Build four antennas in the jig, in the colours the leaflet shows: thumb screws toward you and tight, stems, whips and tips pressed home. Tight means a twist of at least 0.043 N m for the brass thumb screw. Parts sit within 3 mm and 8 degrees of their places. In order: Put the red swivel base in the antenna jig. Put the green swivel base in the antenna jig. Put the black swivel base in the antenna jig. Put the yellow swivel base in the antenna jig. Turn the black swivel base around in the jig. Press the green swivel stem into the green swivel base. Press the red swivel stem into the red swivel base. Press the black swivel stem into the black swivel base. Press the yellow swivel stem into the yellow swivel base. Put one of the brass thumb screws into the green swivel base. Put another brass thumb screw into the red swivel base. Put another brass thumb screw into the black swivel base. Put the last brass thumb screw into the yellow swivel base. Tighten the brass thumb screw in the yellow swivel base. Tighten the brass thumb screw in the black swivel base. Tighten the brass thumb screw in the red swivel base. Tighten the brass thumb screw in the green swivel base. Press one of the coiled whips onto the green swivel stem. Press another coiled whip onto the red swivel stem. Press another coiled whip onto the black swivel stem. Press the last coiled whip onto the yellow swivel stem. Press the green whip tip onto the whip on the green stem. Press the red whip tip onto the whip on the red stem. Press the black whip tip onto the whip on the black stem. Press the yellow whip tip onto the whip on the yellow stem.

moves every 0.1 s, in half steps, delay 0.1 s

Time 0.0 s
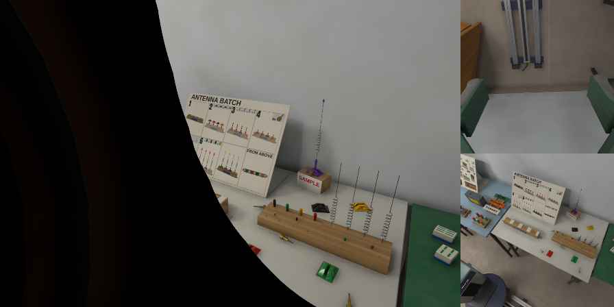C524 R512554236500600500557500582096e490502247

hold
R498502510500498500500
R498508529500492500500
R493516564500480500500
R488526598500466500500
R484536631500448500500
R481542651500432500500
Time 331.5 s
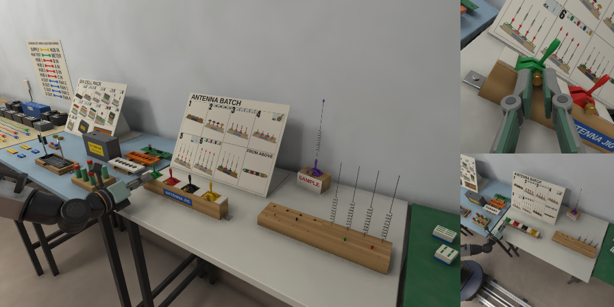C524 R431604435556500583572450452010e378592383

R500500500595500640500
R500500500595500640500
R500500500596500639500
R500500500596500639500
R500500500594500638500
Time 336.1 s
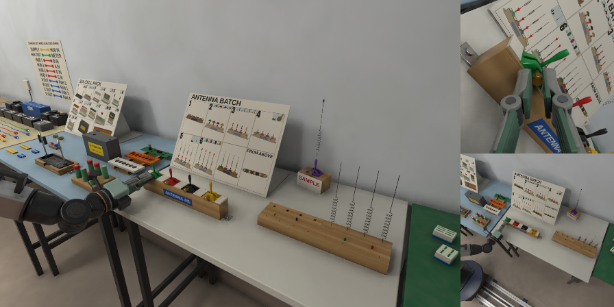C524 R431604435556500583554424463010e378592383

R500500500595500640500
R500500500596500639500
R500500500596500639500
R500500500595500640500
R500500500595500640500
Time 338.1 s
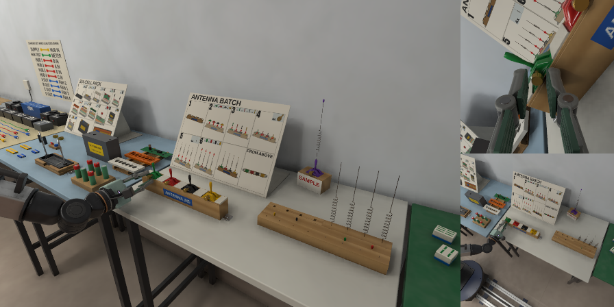C524 R431604435556500583546583469019e378592383

R500500500405500360500
R500500500405500360500
R500500500405500360500
R500500500405500360500
R500500500405500360500
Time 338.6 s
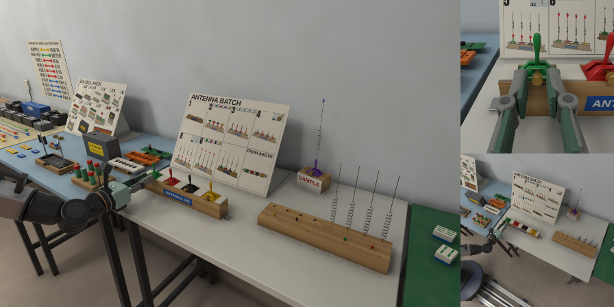C524 R431604435556500583580474446019e378592383

R500500500404500361500
R500500500406500362500
R500500500407500360500
R500500500411500366489
R500500500434500401500
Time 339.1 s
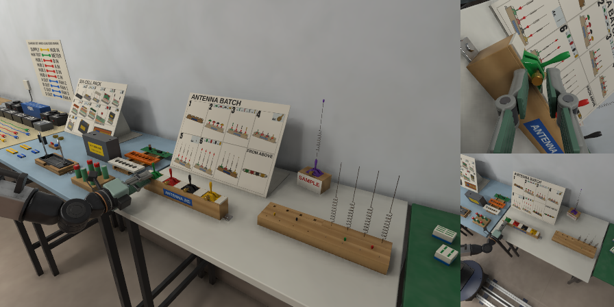C524 R431604435556500583516402489019e378592383

R500500500459500441500
hold
hold
hold
R500500500504500506496
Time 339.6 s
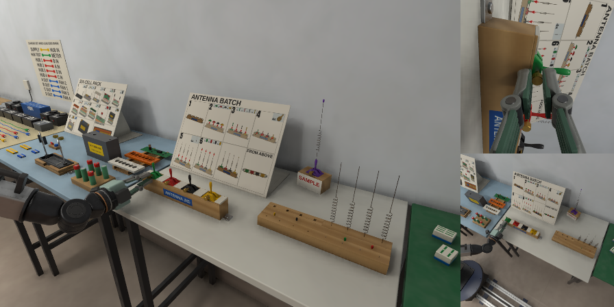C524 R431604435556500583481403512010e378592383

R500500500529500541500
R500500500556500582500
R500500500578500614500
R500500500588500631500
R500500500592500637500
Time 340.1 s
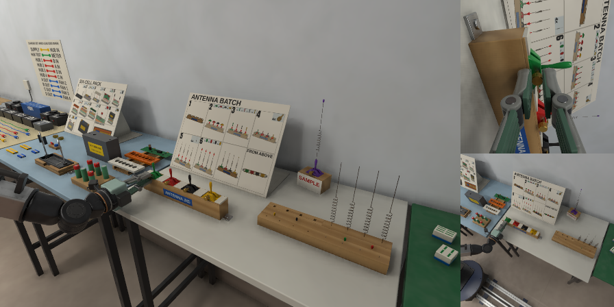C524 R431604435556500583513401491010e378592383

R500500500593500640500
R500500500595500640500
R500500500595500640500
R500500500595500640500
R500500500595500640500
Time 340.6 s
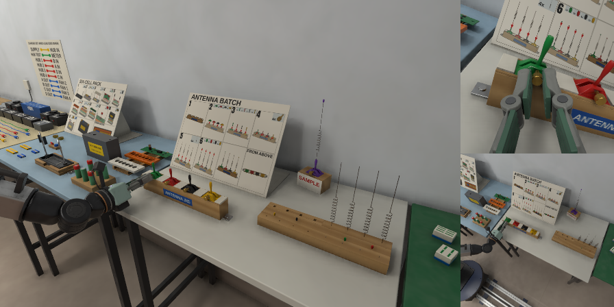C524 R431604435556500583581481445010e378592383

R499500502595500640500
R499500502595500640500
R499500502593500640500
R498500499593500640500
R498500499593500640500
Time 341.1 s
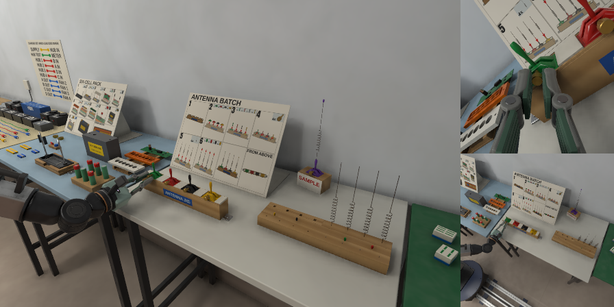C524 R431604435556500583556573462010e378592383

R500500500590500632500
R500500500566500599500
R500500500539500558500
R500500500518500526500
hold
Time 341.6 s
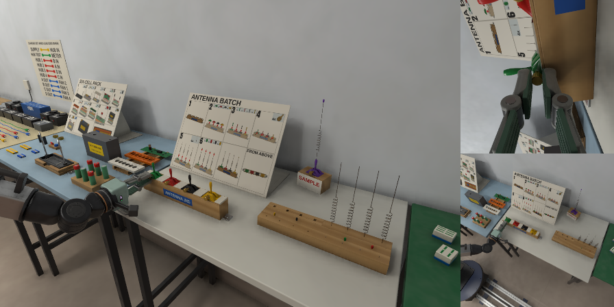C524 R431604435556500583484598511010e378592383

hold
hold
R500500500500500500510
R500500500500500500509
hold
hold
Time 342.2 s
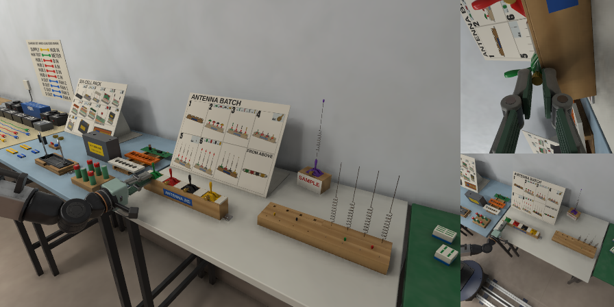C524 R431604435556500583481597512014e378592383

hold
hold
R500500500494500493500
R500500500471500459500
R500500500444500418500
R500500500422500386500
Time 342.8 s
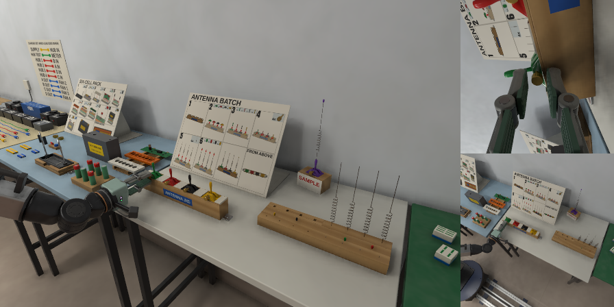C524 R431604435556501583491599506020e378592383

R500500500412500369500
R500500500408500363500
R500500500407500360500
R500500500407500360500
R500500500405500360500
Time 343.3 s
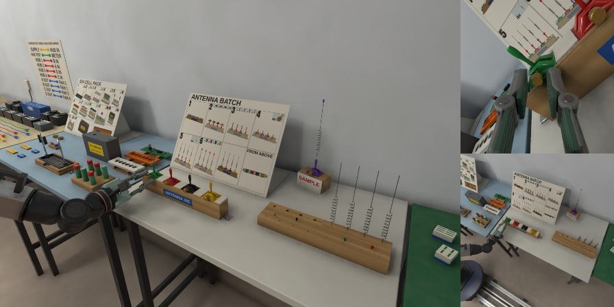C524 R431604435556500583560568459019e378592383

R500500500404500361500
R500500500404500361500
R500500500404500361500
R500500500405500360500
R500500500405500360500
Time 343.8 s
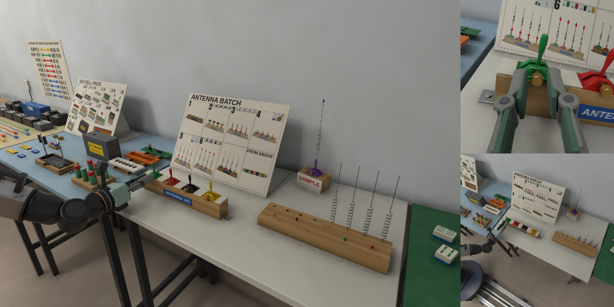C524 R431604435556500583573454450019e378592383

R500500500405498360500
R500500500405500360500
R500500500410500368488
R500500500433500403500
R500500500461500442500
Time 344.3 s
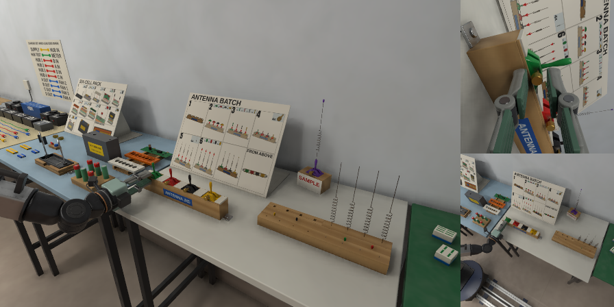C524 R431604435556500583499400500019e378592383

hold
hold
hold
R500500500503500508496
R500500500527500541500
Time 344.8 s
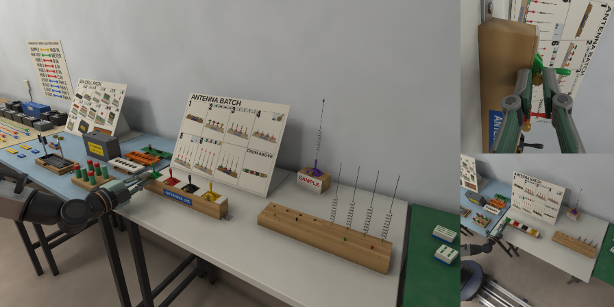C524 R431604435556500583481403512011e378592383

R500500500554500581500
R500500500578500614500
R500500500588500631500
R500500500594500638500
R500500500596500639500
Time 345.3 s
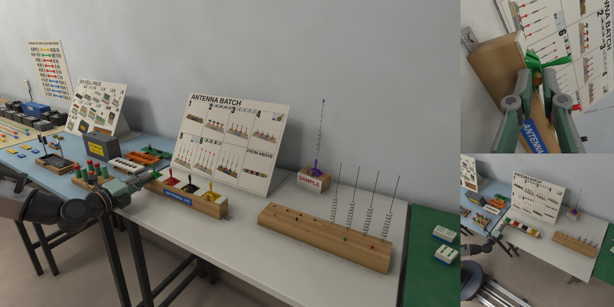C524 R431604435556500583539411474010e378592383

R500500500596500639500
R500500500596500639500
R500500500595500640500
R500500500595500640500
R500500500595500640500
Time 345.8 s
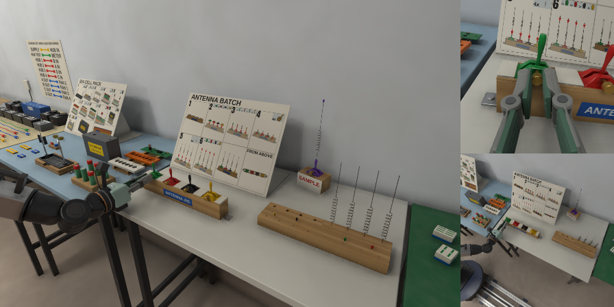C524 R431604435556500583583503444010e378592383

R500500500593500640500
R500500500593500640500
R500500500595500640500
R500500500595500640500
R500500500592500633510
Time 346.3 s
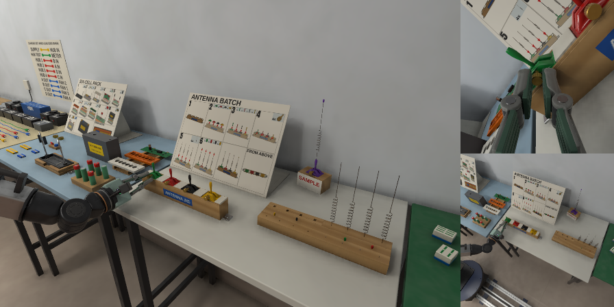C524 R431604435556500583533591477010e378592383

R500500500566500599508
R500500500539500558500
hold
R500500500501500503500
R500500500474500462500
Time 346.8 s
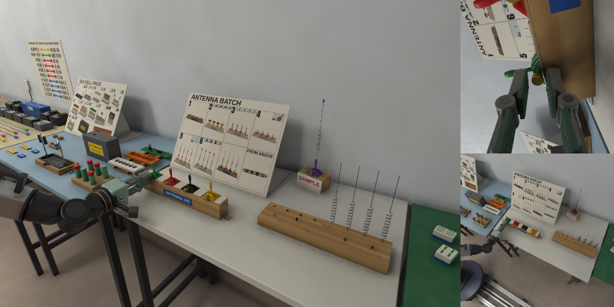C524 R431604435556500583482598512019e378592383

R500500500446500419500
R500500500422500386500
R500500500412500369500
R500500500406500362500
R500500500405500360500
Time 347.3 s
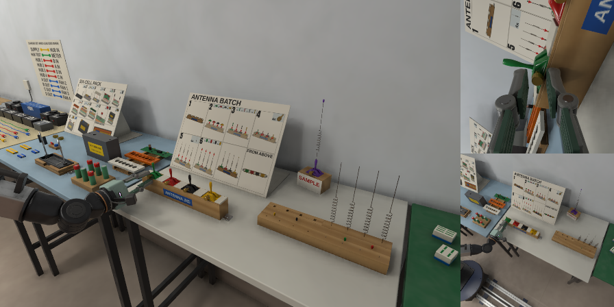C524 R431604435556500583538589474019e378592383

R500500500405500360500
R500500500405500360500
R500500500407500360500
R500500500407500360500
R500500500404500361500
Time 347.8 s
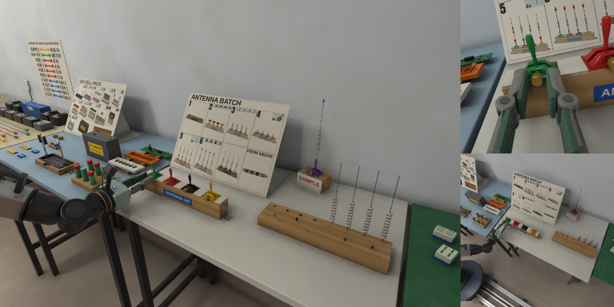C524 R431604435556500583583497444019e378592383

R500500500404500361500
R500500500404500361500
R500500500405500360500
R500500500405500360500
R500500500411500366489
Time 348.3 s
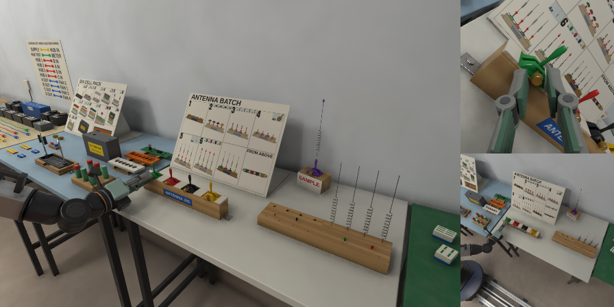C524 R431604435556500583534409477019e378592383

R499500502434500401500
R500500500461500442500
hold
R500500500498500499500
R500500500525500540496
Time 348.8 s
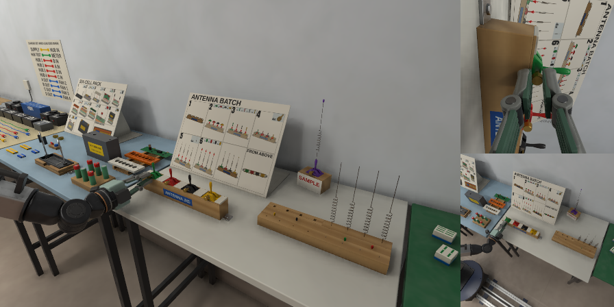C524 R431604435556500583482402512010e378592383

R500502500554500581500
R500502500578500614500
R500502500589500629500
R500500500592500637500
R500500500594500638500
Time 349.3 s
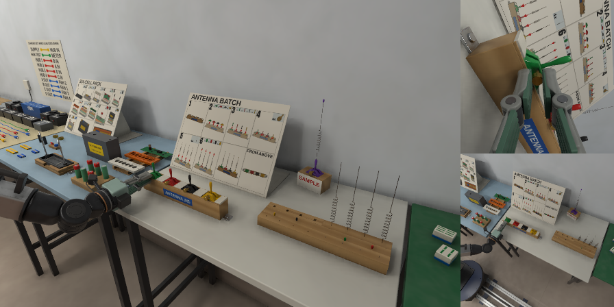C524 R431604435556500583538412473010e378592383

R500500500593500640500
R500500500595500640500
R500500500595500640500
R500500500595500640500
R500500500596500639500
